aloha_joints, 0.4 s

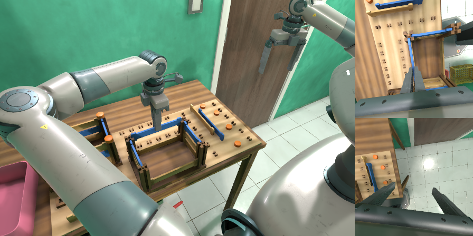R joints 106 72 -81 102 -79 113 -126, 506 -499 264, 0 0 -100, -37 -93 0, 128. L joints 105 25 -98 105 103 -85 -17, 564 68 159, 0 0 -100, -100 9 0, 6. Torso joints 626. Camera 61 303 713, 62 -40 -68, -54 -84 1
[1.830, 0.437, -1.705, 1.825, 1.791, -1.491, -0.299, 0.05, 1.849, 1.258, -1.411, 1.783, -1.387, 1.964, -2.197, 1.00, 0.626]

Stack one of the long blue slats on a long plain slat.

[1.765, 0.433, -1.767, 1.847, 1.709, -1.414, -0.277, 0.00, 1.852, 1.257, -1.410, 1.782, -1.385, 1.967, -2.197, 1.00, 0.624]
